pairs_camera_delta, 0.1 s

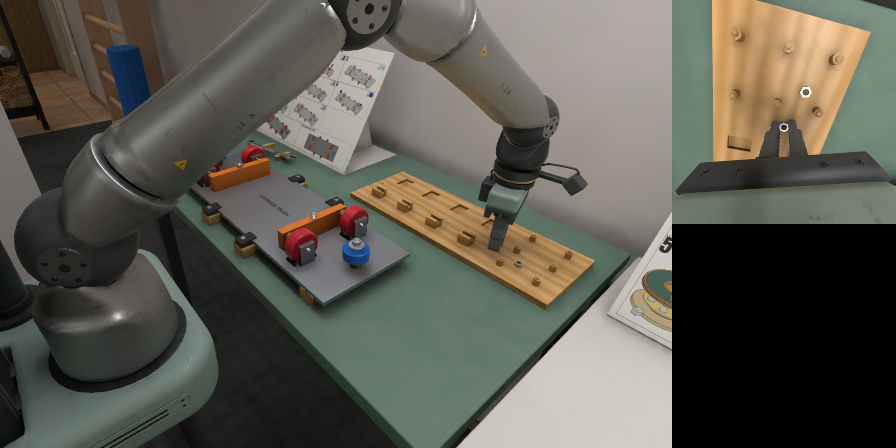R 287 31 734, -1 83 55, -54 46 -70, 12. Base. Camera 423, 1 -84 -55

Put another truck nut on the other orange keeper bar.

position x=+0 y=-3 z=-2 grip=-6
